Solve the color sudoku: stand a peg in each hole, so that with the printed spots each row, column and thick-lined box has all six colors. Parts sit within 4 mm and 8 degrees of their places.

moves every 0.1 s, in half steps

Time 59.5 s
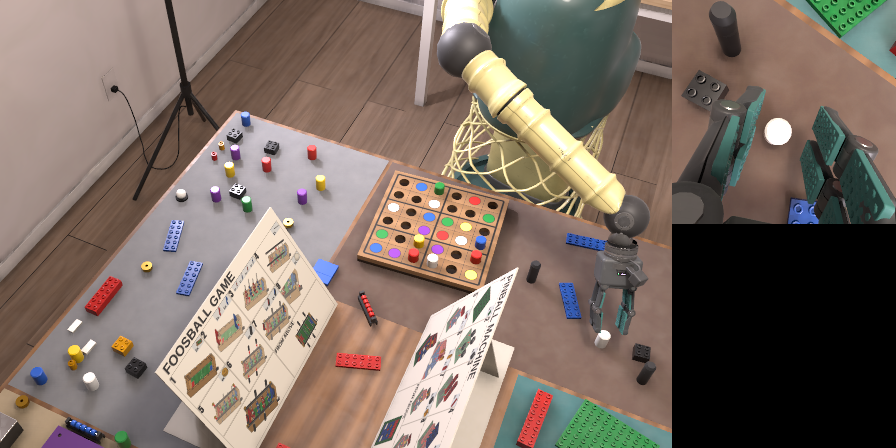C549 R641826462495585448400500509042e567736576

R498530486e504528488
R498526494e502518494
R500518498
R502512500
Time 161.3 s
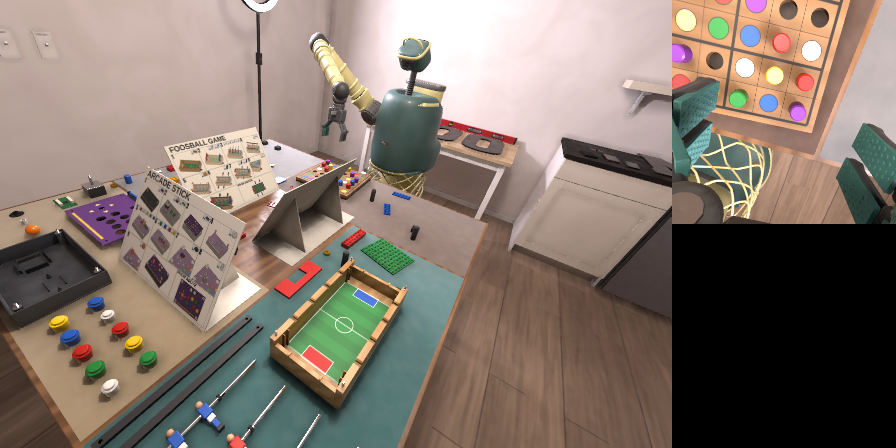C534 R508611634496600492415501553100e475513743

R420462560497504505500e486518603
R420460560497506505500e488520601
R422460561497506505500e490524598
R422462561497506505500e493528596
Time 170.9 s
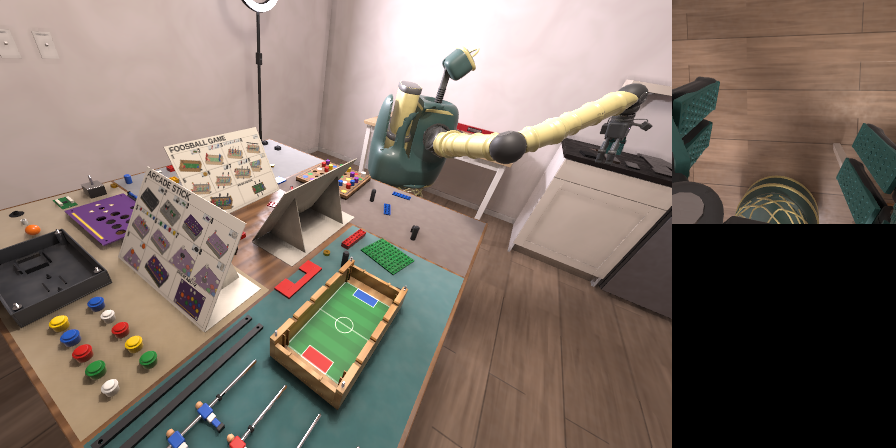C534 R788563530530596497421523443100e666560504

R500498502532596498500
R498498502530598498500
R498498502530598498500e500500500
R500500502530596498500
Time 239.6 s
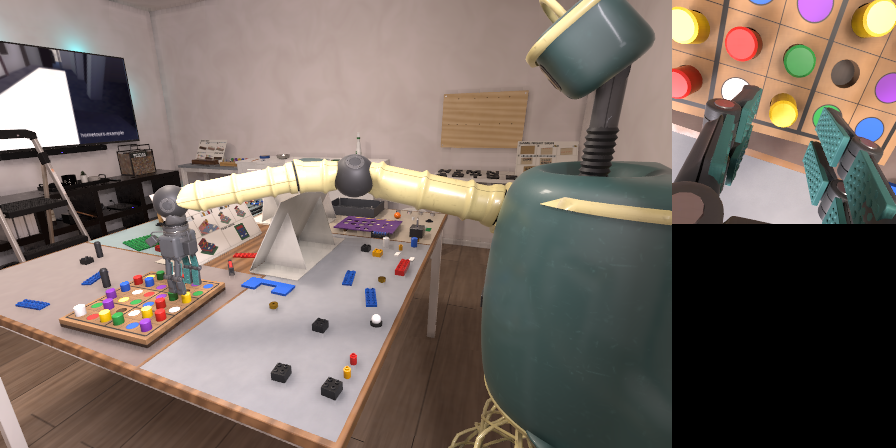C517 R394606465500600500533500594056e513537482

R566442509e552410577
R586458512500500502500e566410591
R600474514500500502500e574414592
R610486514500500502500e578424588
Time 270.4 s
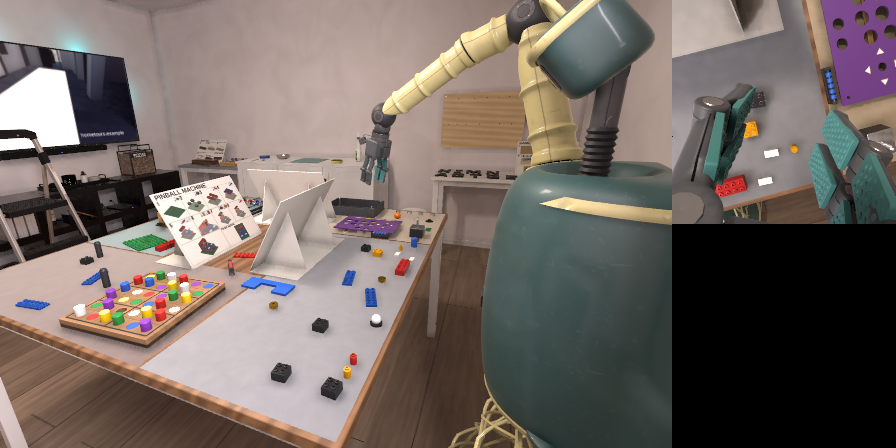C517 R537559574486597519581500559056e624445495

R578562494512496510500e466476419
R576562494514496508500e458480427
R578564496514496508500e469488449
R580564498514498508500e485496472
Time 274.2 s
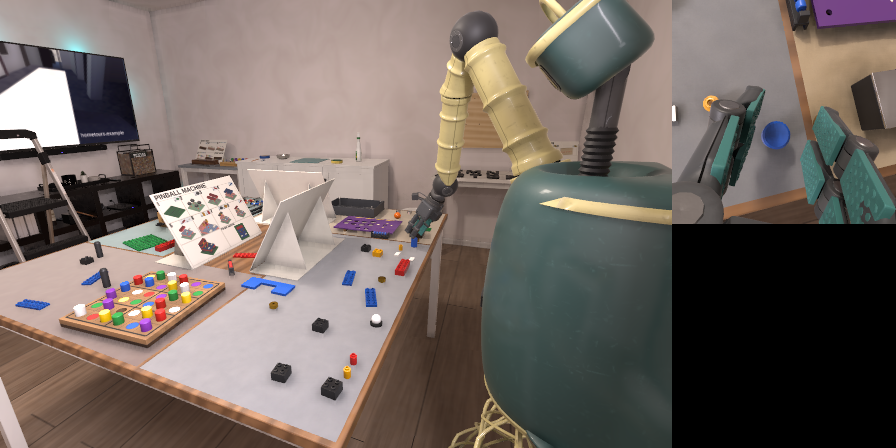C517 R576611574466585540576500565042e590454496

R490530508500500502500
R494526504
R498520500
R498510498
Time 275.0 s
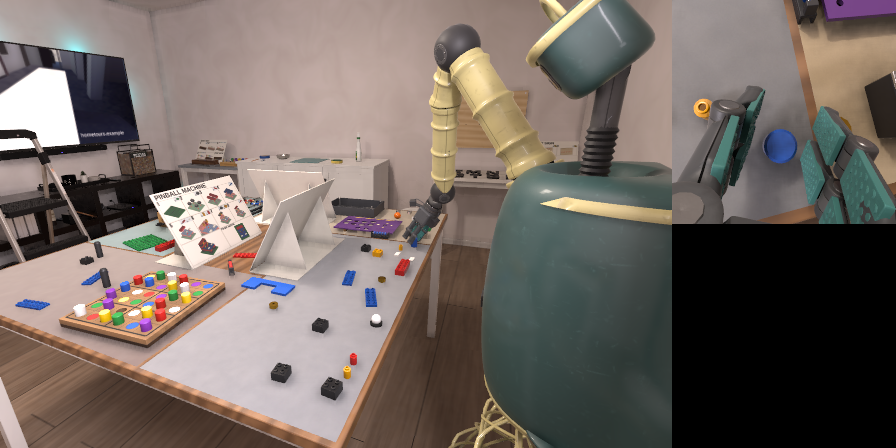C517 R575617575466585540576500565042e581460500

hold
hold
R500500500
Re512496506
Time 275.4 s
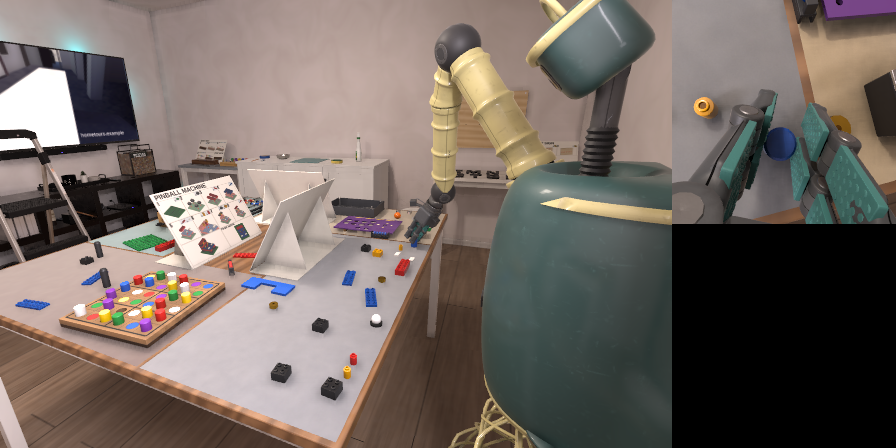C517 R575617575466585540576500565024e581460500

R500500500500500500492e528492513
Re540490515
Re546490517
R500494500e548486513
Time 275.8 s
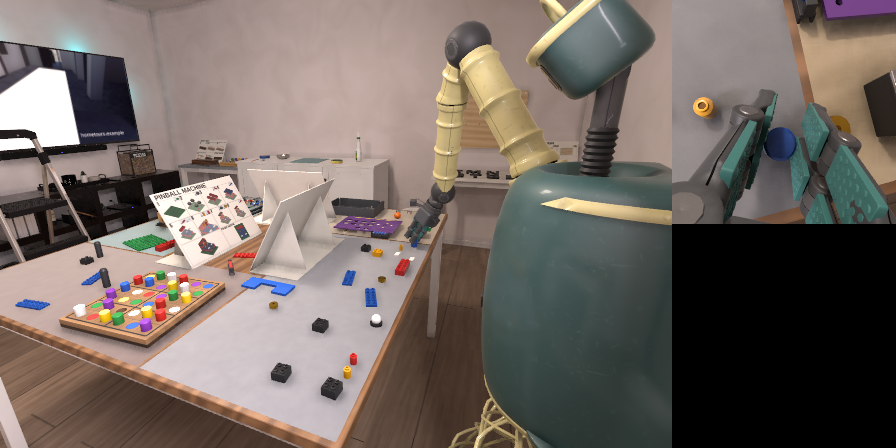C517 R575617575466585540576500565024e589458503

R500474500e560474499
R498452498e588462484
R494430492e623452473
R484422484498498498500e639454467
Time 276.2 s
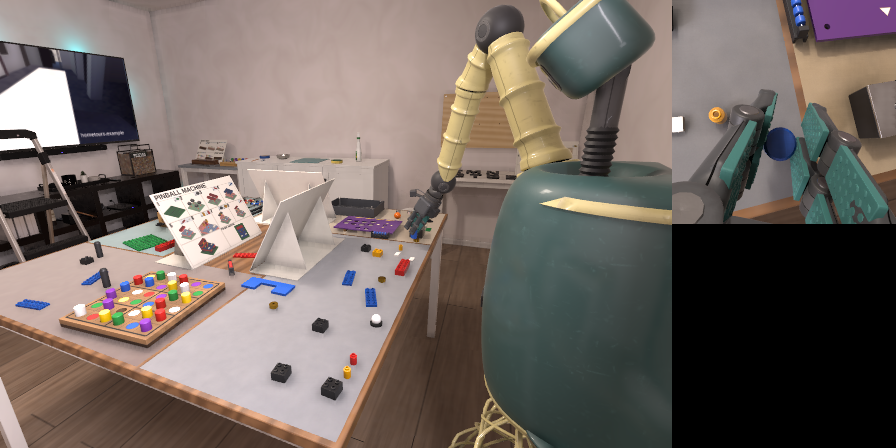C517 R574605574466585540576500565024e607450500

R463428467496496498500
R449444459496496498500
R457468465
R469486475498498498500
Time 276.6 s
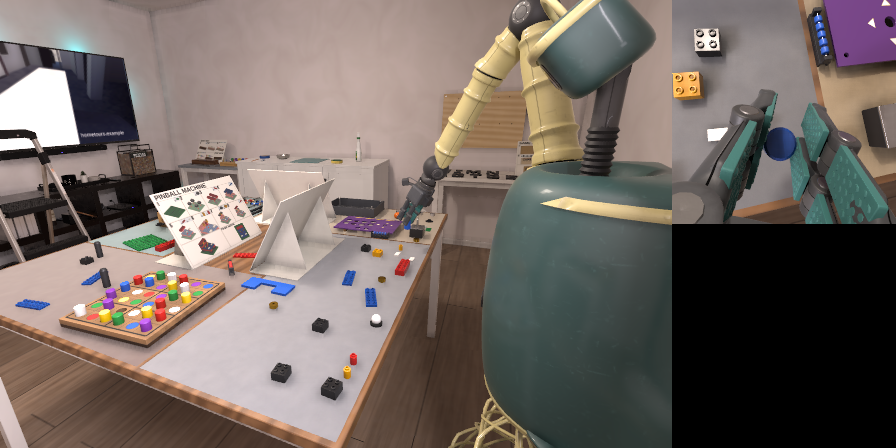C517 R565595566467587537575500567024e625445493

R474494479
R476496479498498500500e496498492
R476494477498498500500e494498492
R474492479498498500500e492496490
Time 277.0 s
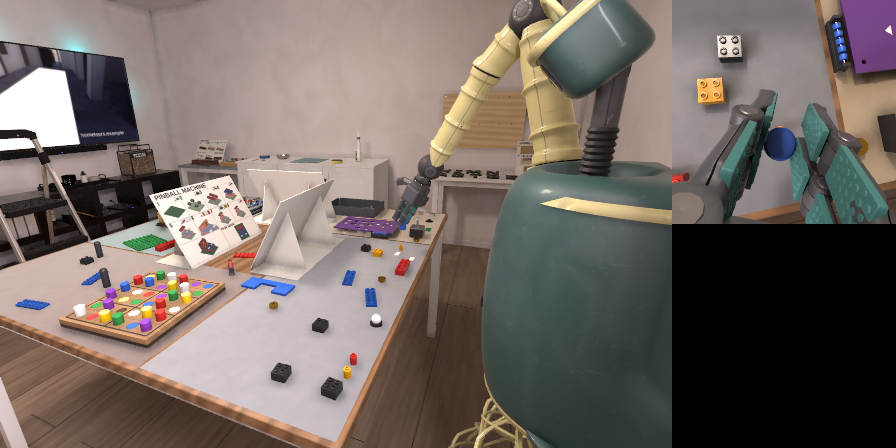C517 R560594562467587536574500568024e625444491

R467492471498496498500e488496488
R443492451496494496500
R423490436496494496500
R419488430496494496500
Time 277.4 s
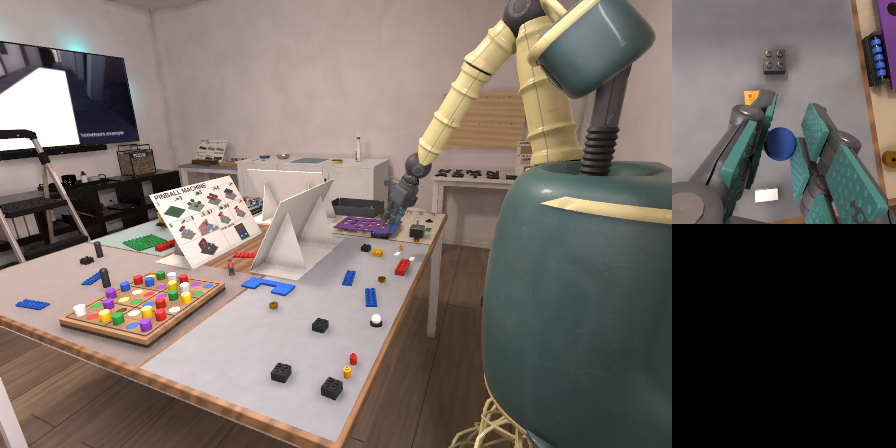C517 R546592551468589533571499570024e619443487

R419488430494494496500
R419490432494494498500e486504502
R417490432494494498500e480504502
R417490430496494498500e472504495
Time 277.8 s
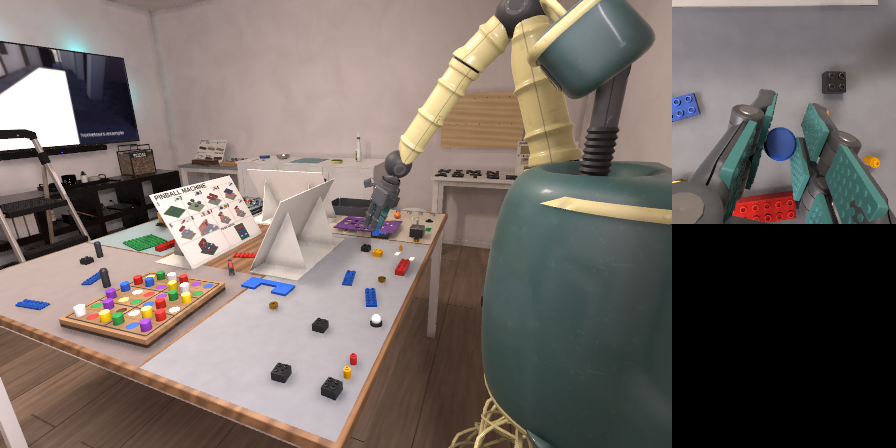C517 R529590536470591528568500573024e612443483

R419490432496496498500e466504493
R429490442496496498500e470506491
R445492455e476504495
R465496469
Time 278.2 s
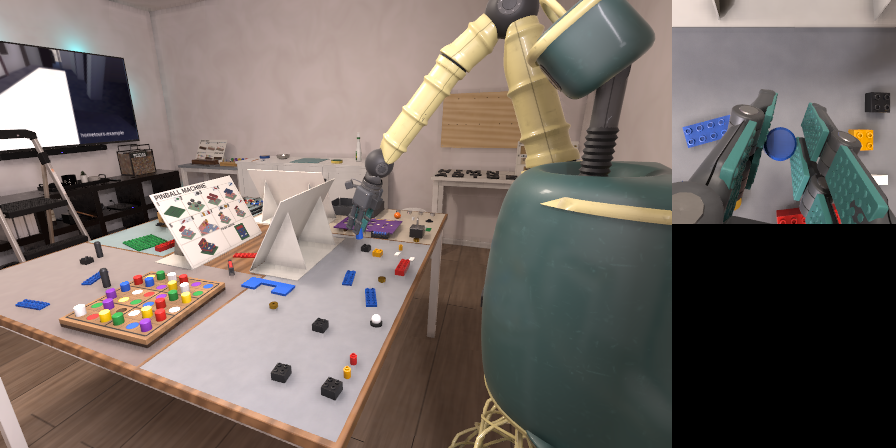C517 R515588524471592526567500574024e605444481

R478496482
R490498492
hold
R500500500
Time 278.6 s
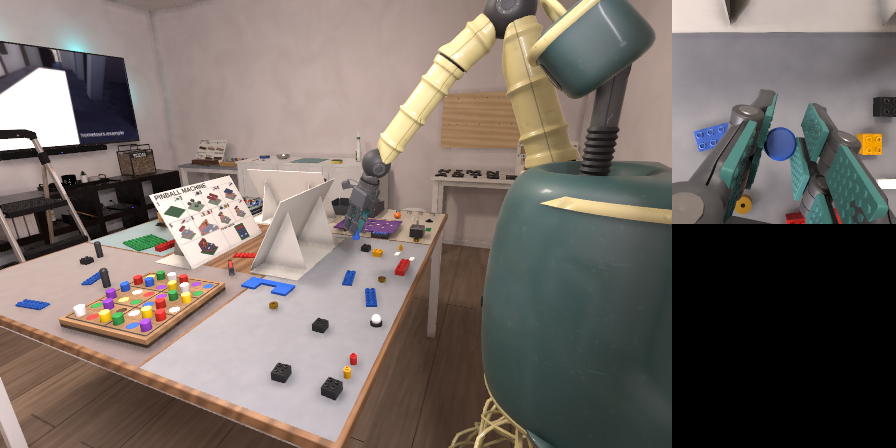C517 R513588523471592526567500575024e604444480

hold
hold
hold
B500500506
B500500520
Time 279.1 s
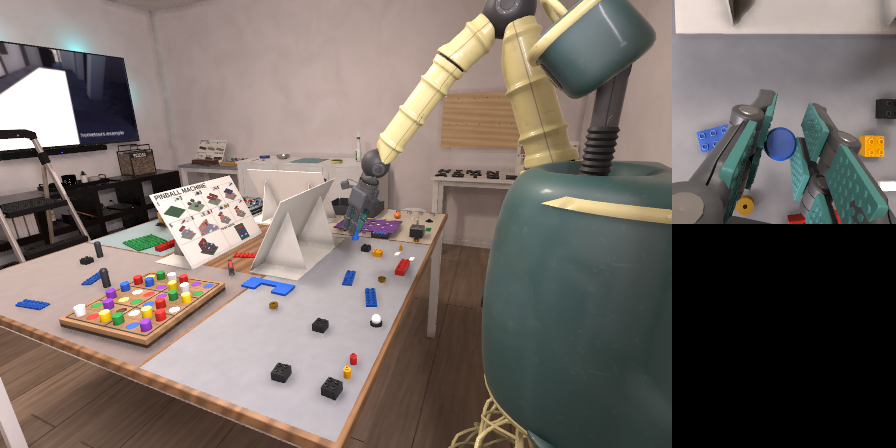C517 R511588521470592525566500576024e603444480

R498500498 B500500536
R496500496 B500500550
B500500561
B500500566
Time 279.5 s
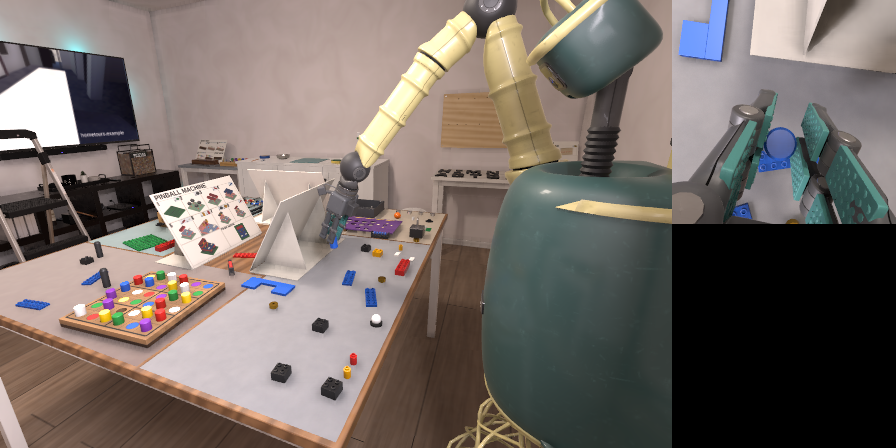C517 R491588501467592520553500585024e590444476

R498500498500498500500 B500500567
B500500562
B500500553
R502498502 B500500541
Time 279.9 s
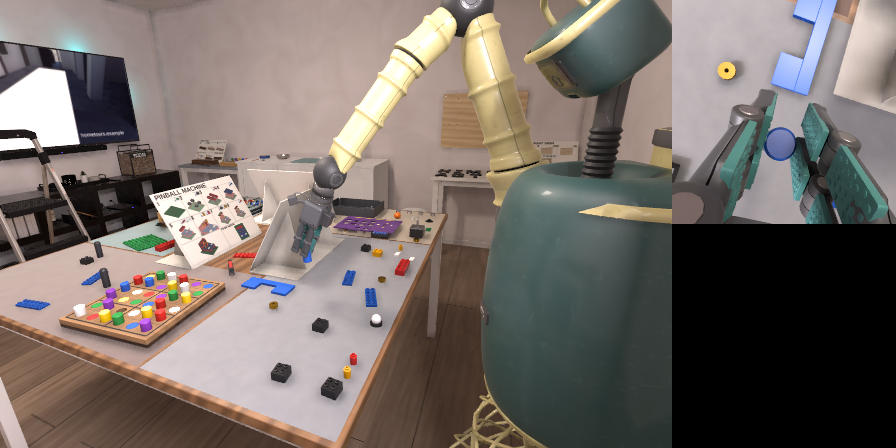C517 R474588477464592514536500593024e575444469

B500500526
hold
R504500502
hold
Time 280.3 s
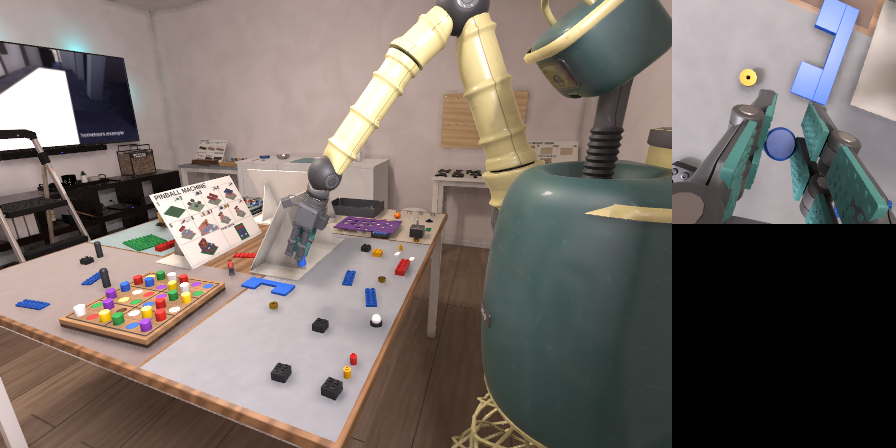C517 R472588473463592513533500594024e571444468

hold
hold
R480500496
R458502493
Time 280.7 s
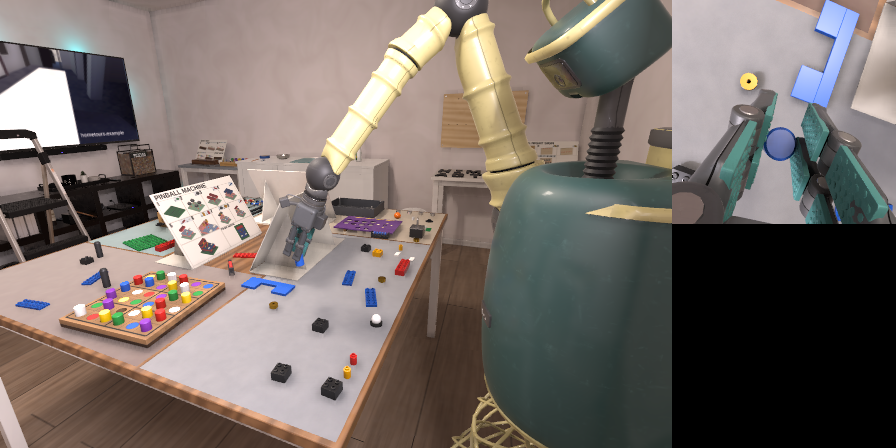C517 R469588472463592513533500594024e570444468

R432506489e448518497
R412506486500500504500
R402506482e430532502
R398506482502500504500e430536510
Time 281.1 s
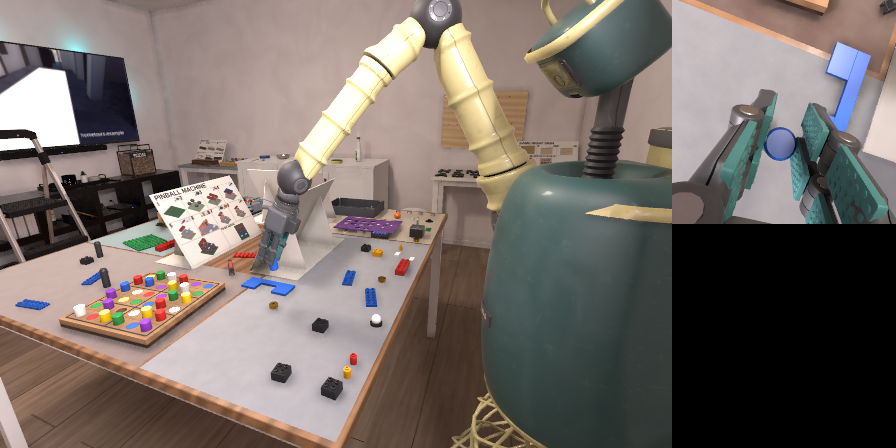C517 R449589469462592513534500594024e557450469

R394506484502500506500e430538504
R394506482502500506500e430538493
R394504478502498506500e432540485
R394504480502498506500e434542483
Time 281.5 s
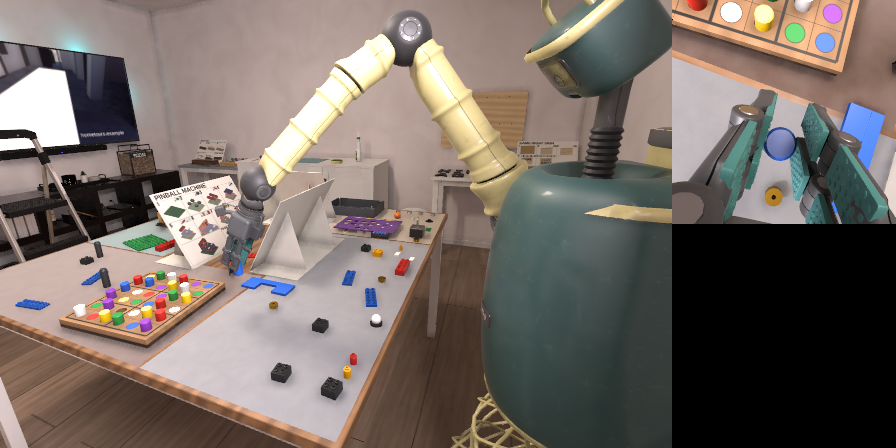C517 R426591465460590514533500594024e541459469

R396506482502500506500e434544485
R394506482502500508500e434546485
R396506482502500508500e436550485
R396504482502500508500e438554483
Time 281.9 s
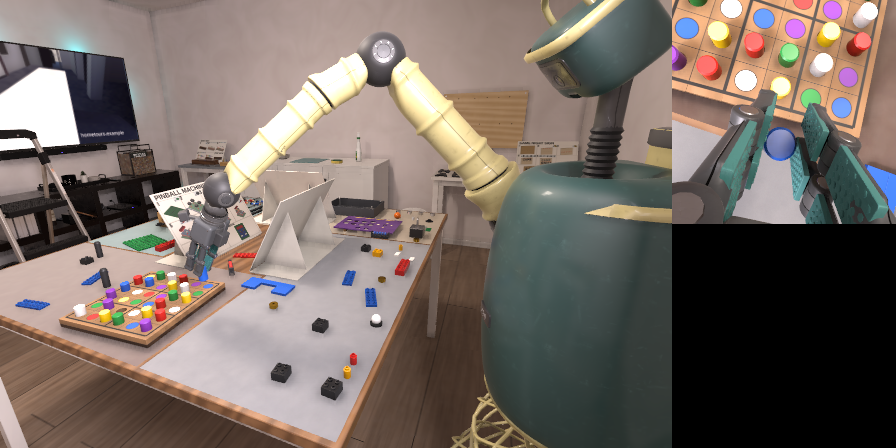C517 R403592461456589515533500594024e527470467

R396504482e438558483
R394506482502498506500e438562485
R394506482502500506500e438566485
R396506484502500506500e438570483
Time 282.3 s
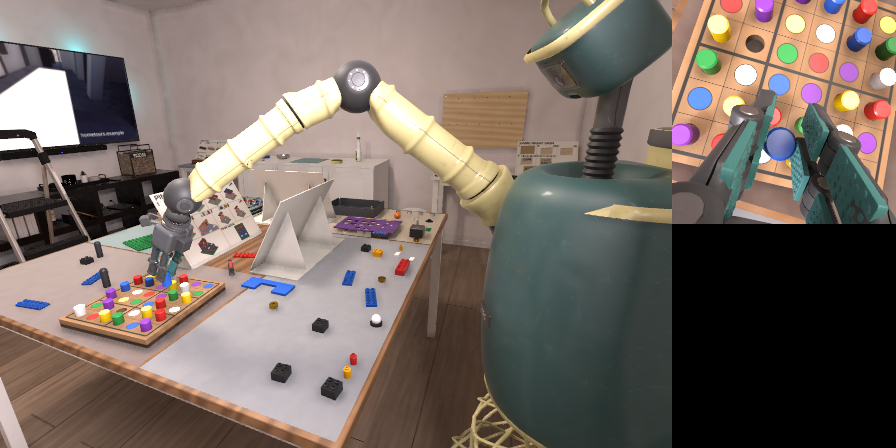C517 R380594458454587516534500594024e513484464

R398510484502500506500
R400516482502498506500
R414522486502500506500
R432524489502500506500e458570477
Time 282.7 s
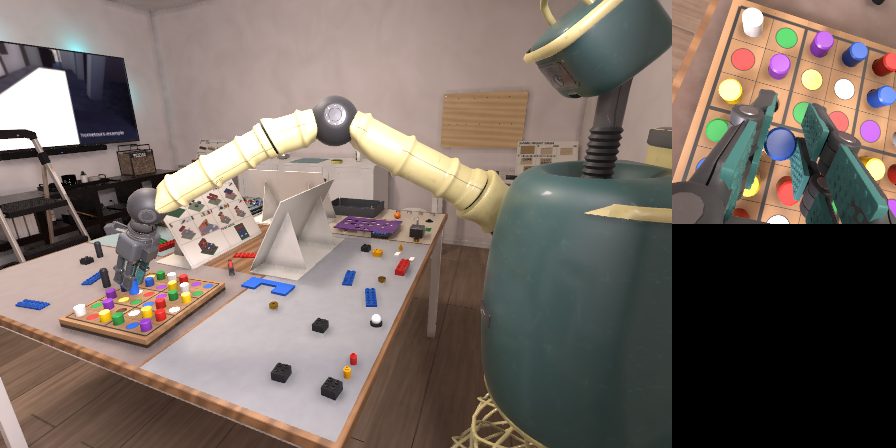C517 R360598455452586517534500594024e500503462

R458522491e472548479
R478518496e486526490
R492510498
hold
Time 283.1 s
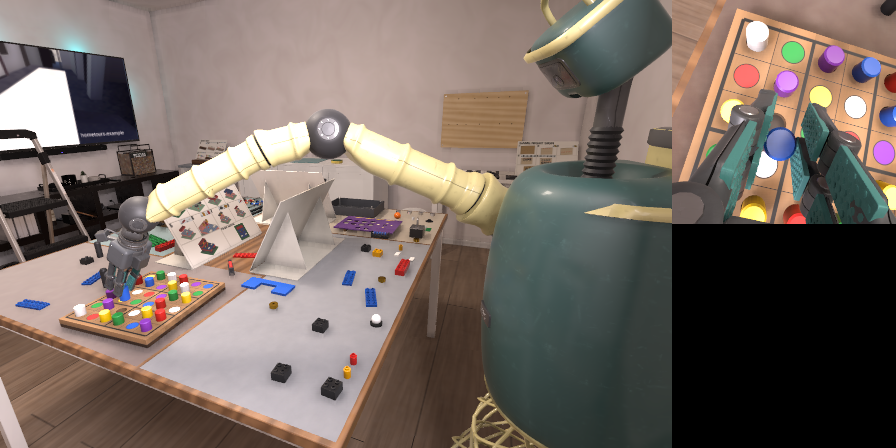C517 R355601454451585517533500594024e495510459

hold
hold
R488514504
R476526507e482544512
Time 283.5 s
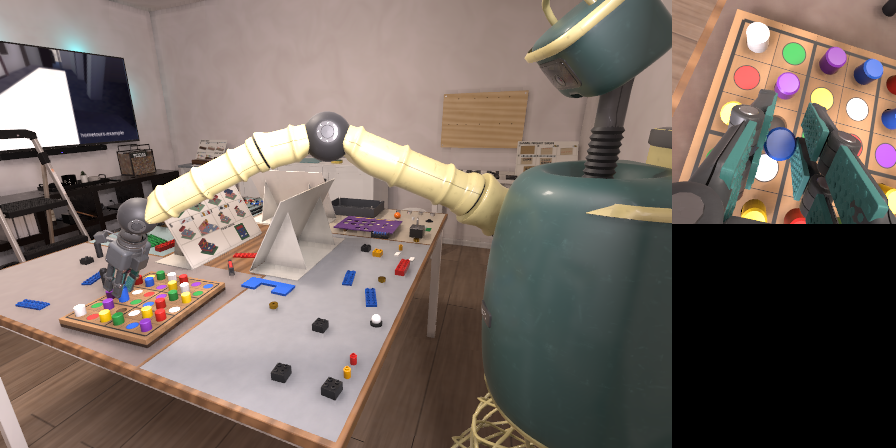C517 R354603454451585517533500594024e495512459

R474536509e480552518
R480530508
R490522504
R496518500
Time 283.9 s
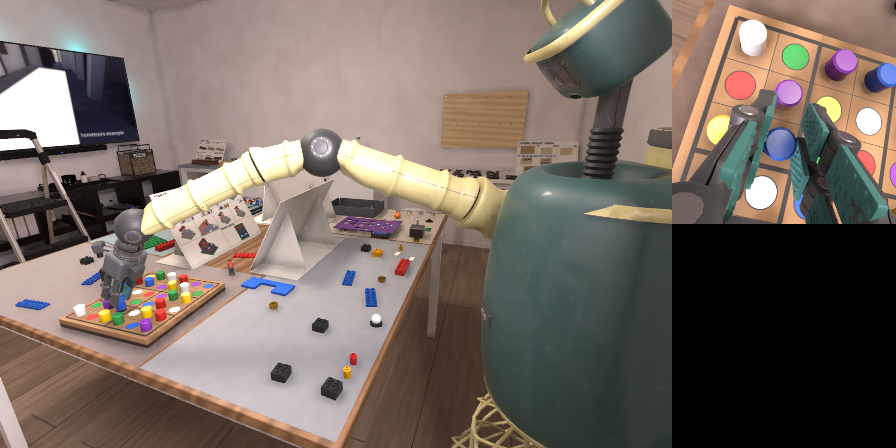C517 R350609455451585517533500594024e491521462

R500516500
R500516500
R500514500
R500514500
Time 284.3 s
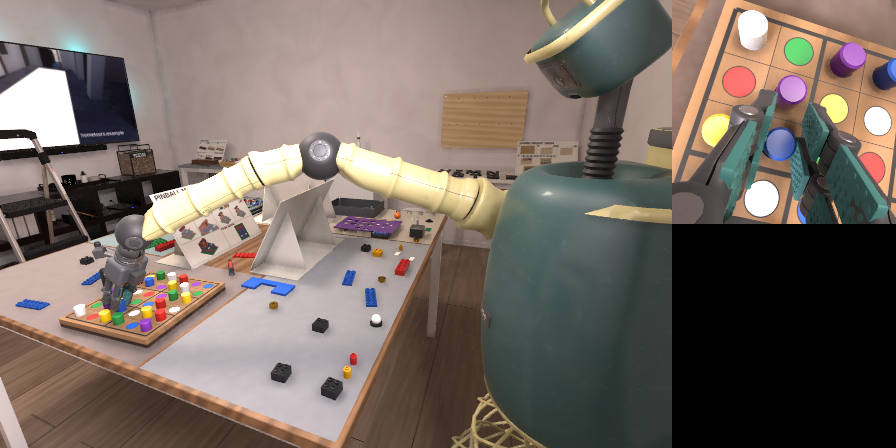C517 R350613455451585517533500594024e490523462

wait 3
R502500500500500500510
hold
R500498500
hold
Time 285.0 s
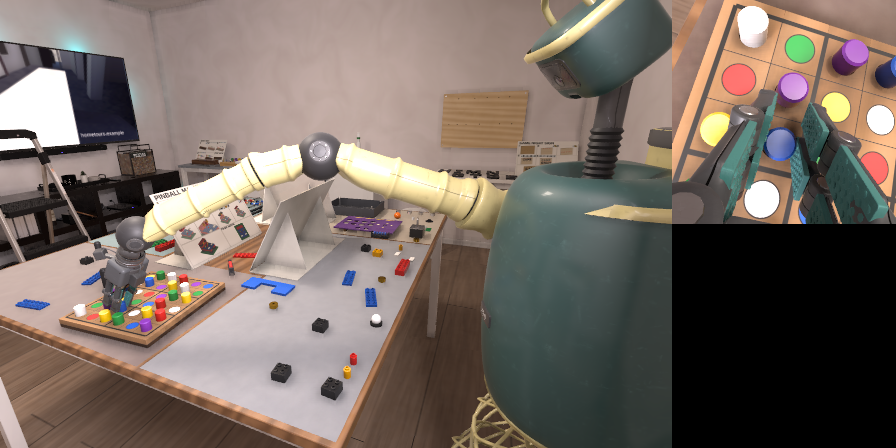C517 R350614455451585517533500594024e490523462

hold
hold
hold
hold
R500490500
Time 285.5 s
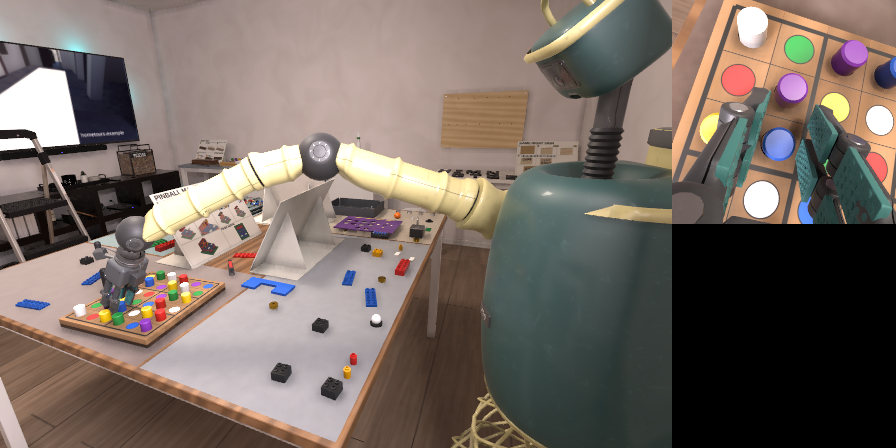C517 R350613455451585517533500594034e490523462

R500470500
R506444496500500498500
R514424490498498494500e514462504
R530416481494498486540e520454506
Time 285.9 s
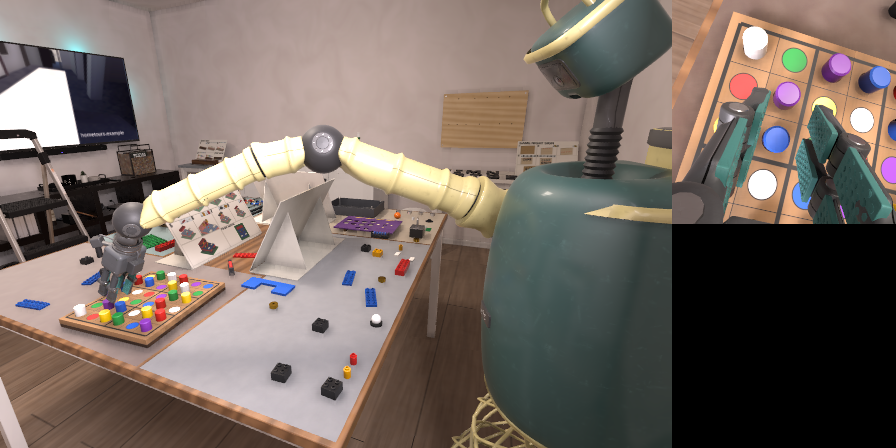C517 R351603454452586517533500595034e493517463

R549418469492498480540e524450513
R565426461492498478540e525452525
R573436456493496476523e527454527
R571448458492496478500e526456517
